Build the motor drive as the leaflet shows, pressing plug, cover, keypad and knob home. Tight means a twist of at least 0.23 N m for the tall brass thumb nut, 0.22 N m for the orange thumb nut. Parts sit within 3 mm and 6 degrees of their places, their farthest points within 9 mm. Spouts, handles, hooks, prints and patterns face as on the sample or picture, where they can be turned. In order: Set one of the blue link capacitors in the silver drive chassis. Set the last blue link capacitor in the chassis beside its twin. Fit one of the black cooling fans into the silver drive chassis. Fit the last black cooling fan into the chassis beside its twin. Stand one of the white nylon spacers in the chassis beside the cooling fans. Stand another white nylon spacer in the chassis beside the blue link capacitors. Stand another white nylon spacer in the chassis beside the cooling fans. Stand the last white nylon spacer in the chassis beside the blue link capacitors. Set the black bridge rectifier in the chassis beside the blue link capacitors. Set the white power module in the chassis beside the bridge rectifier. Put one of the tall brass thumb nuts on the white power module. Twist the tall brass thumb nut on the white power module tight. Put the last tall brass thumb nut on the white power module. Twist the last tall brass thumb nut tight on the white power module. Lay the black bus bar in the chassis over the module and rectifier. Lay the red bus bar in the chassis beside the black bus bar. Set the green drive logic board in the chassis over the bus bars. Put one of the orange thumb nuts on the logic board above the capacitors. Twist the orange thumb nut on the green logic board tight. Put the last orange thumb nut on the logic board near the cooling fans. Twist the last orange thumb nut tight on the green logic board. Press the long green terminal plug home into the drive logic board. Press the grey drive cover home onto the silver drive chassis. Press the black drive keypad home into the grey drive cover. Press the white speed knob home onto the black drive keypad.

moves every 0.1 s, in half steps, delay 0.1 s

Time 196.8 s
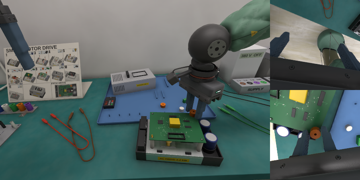C533 R542578332500600500450500586029e660478323 L436521304500600500599500517110e394481186

R502496496502392500500
R502498498500390500500
R502498500500392500500e506552530
R502498500500394500500
R502498498500392500500
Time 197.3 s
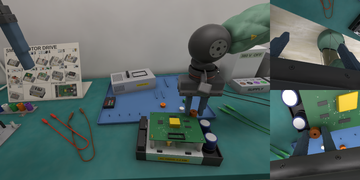C533 R542578332500600500400500491029e665495332 L436521304500600500599500517110e394481186

R502498498500394500500e503548526
R502498498500392502500
R502498498500390502500e501544520
R504498498500390500500
R502496498502394500500
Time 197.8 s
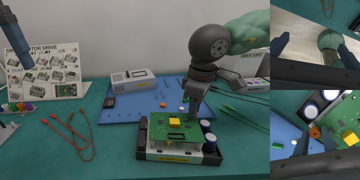C533 R542578332500600500447500415029e667504336 L436521304500600500599500517110e394481186

R502498498502392500500e497542518
R502500498500392500500
R502498498500392500500e497540516
R502498500500392500500
R502498498500390500500e497536514
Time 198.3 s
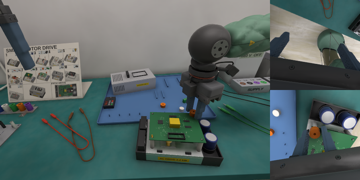C533 R542578332500600500554500416029e667517341 L436521304500600500599500517110e394481186

R504498498500394500500
R504498498500394500500
R502498500500394500500e495536512
R502498500500392500500
R502496498500392500500e493532510
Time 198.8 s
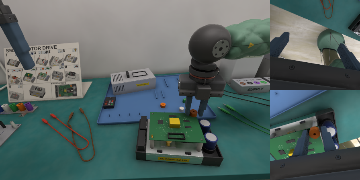C533 R542578332500600500600500492029e667524343 L436521304500600500599500517110e394481186

R502498498500392500500
R502498498500392500500e493532510
R502498498500394500500
R502498498502402500500
R502498498502440500500
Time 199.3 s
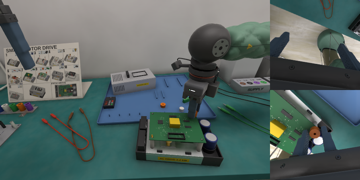C533 R542578332500600500549500587029e666534346 L436521304500600500599500517110e394481186

R502498498500478500500e496504502
hold
R502496498500502500471
hold
hold
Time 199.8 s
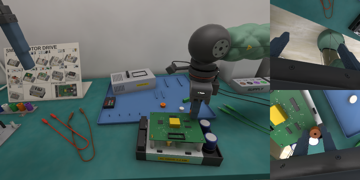C533 R542578332500600500533500594022e666533346 L436521304500600500599500517110e394481186

R502498498
R502498498500506500500
R502498498500544500500
R502498498500588502500
R502498498500604500500e500478496
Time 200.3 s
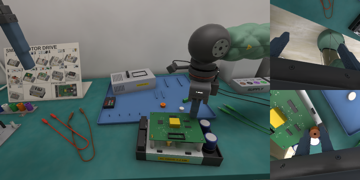C533 R542578332500600500547500588022e666533346 L436521304500600500599500517110e394481186

R502498498500608500500
R502498498500608500500e500472494
R502498498500608500500
R502498498500608500500e500474494
R502498498500608500500
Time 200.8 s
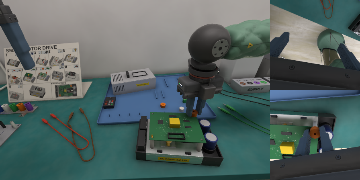C533 R542578332500600500600500497022e667523343 L436521304500600500599500517110e394481186

R502498498500606500500e498474494
R502498498500606500500
R502498498500608500500e496470492
R502498498500610500500
R502498498500606500500e493468490
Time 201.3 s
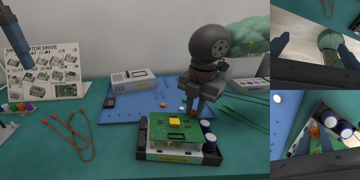C533 R542578332500600500549500413022e667514340 L436521304500600500599500517110e394481186

R502498498500608500500
R502498498500608500500
R502498498498608500500e491470490
R502498498498608500500
R502498498500606500500e489466489
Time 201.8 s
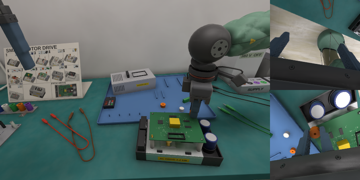C533 R542578332500600500450500413022e666504336 L436521304500600500599500517110e394481186

R502498498500610500500e489460485
R502498498500608500500
R502498496500606500500e487462485
R502498496500608502500
R502498496500608500500e483458483
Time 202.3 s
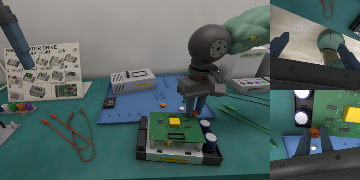C533 R542578332500600500401500488022e665494332 L436521304500600500599500517110e394482186

R502498496500608500500
R502498496500608500500e479454477
R502498496500606500500
R502498496500606500500
R502498496500602500500e470452474
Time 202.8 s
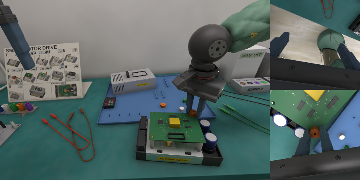C533 R542578332500600500447500585022e660478323 L436521304500600500599500517110e394481186

R502498496500564500500
hold
hold
hold
R500498496500500500510
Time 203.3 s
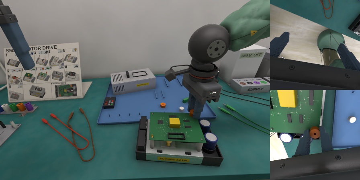C533 R542578332500600500483500599022e658473320 L436521304500600500599500517110e394481186

R500498496500500500507
hold
R502498498
R504498500500490502500
R504496500500452502500
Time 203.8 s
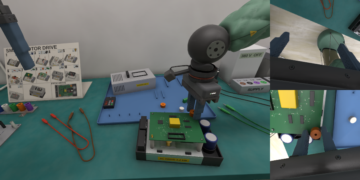C533 R541579332500600500483500599029e657473320 L436521304500600500599500517110e394481186

R502496500500414500500
R502498500500396500500e510554537
R502498498500394500500
R502498496502394500500
R502498498502392500500
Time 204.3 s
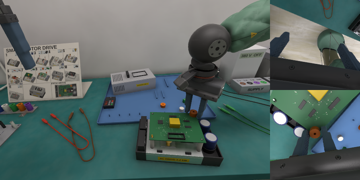C533 R542578332500600500420500560029e662484327 L436521304500600500599500517110e394481186

R504498500500390500500e508554530
R504498500500392500500
R502498498500394502500e503548524
R502498498500392500500
R502498498500392500500
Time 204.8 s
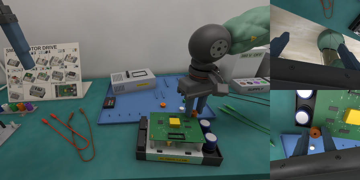C533 R542578332500600500407500463029e666498334 L436521304500600500599500517110e394481186

R502498498500394500500e501546522
R502498498500394500500
R502498498500390500500e499540518
R502498498500394500500
R502498498500392500500
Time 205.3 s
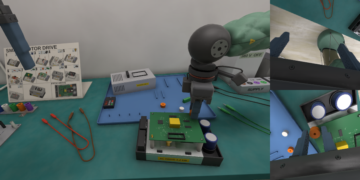C533 R542578332500600500484500401029e667509338 L436521304500600500599500517110e394481186

R502498498500392502500e499542516
R502498500500392502500
R502498498500392500500e495536514
R504498498500392500500
R502498498500390500500e495536512
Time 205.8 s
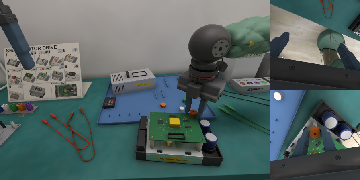C533 R542579332500600500582500443029e667521343 L436521304500600500599500517110e394481186

R502498500500392500500
R502496500502394500500e493532510
R504498498502394500500
R502498498500394500500e493532510
R502498498500394500500
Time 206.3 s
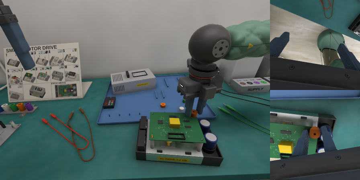C533 R542578332500600500595500532029e667527344 L436521304500600500599500517110e394482186

R502498498500394500500
R502500498500400500500e492530508
R502498498500436500500
hold
hold
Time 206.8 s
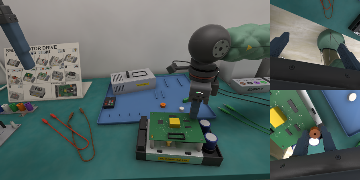C533 R542579332500600500534500594029e666534346 L436521304500600500599500517110e394481186

R502496500500500500496
hold
R502498498500500500496
R502498498502500500496
hold
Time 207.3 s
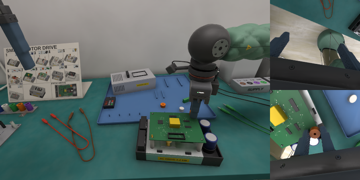C533 R542579332500600500534500594025e666534346 L436521304500600500599500517110e394481186

R504498498500500500496
R504498498500500500496
hold
R502498498500500500496
R502498498500500500505
R502498498500508500500
R504498498500546500500
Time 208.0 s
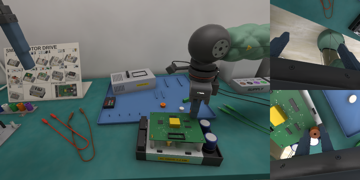C533 R542578332500600500535500594022e666534346 L436521304500600500599500517110e394481186

R504498498500586500500e500486498
R504498498500604500500e500478496
R502498498500606502500e500474494
R502498498500610502500
R502498498500608502500e500476494
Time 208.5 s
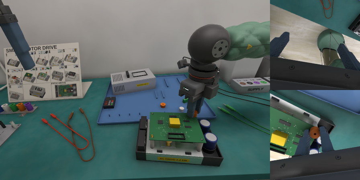C533 R542578332500600500589499545022e667528345 L436521304500600500599500517110e394481186

R502498498500606502500
R502498498500606502500e500476494
R502498498500608502500
R502498498500608502500e500474492
R502498498500606502500
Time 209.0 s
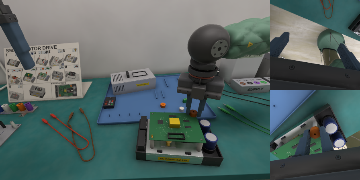C533 R542579332501600500585499447022e667520343 L436521304500600500599500517110e394481186

R502500498500606502500e495470490
R502500498502608500500
R502500498500610500500
R502500498500610500500e493470490
R502500498500610500500
